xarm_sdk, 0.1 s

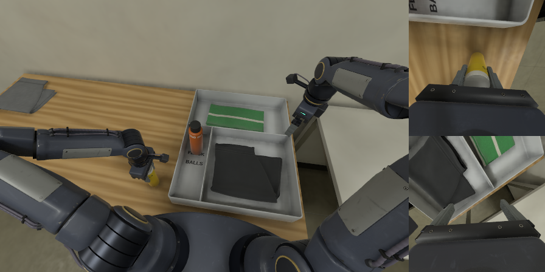R 503 -256 272, 10 0 -100, 85 -52 8, 110. L 309 269 91, 0 0 -100, -100 4 0, 45. Base. Head 8 55. Camera 44 11 778, 57 8 -82, 14 -99 0
right.set_servo_cartesian([502.7, -256.4, 271.6, 175.1, -3.0, 58.5])
right.set_gripper_position(846)
left.set_servo_cartesian([308.7, 268.8, 90.7, 180.0, 0.2, -92.1])
left.set_gripper_position(344)
base.move(0.0, 0.0, 0.0)
head.move(8.0, 54.9)

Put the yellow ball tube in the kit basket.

right.set_servo_cartesian([502.7, -256.5, 271.6, 175.1, -3.0, 58.5])
left.set_servo_cartesian([308.8, 268.1, 93.0, 180.0, 0.2, -92.1])
left.set_gripper_position(299)
base.move(0.0, -0.2, 0.0)
head.move(7.8, 55.0)
